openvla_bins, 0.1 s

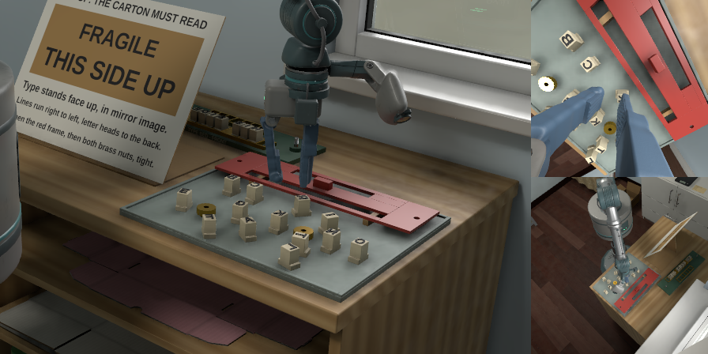R 53 -1 1359, -5 92 38, 100 4 3, 26. Base. Camera 576, 6 -93 -37

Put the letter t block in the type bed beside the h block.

129 136 108 128 142 132 74 128 128 128
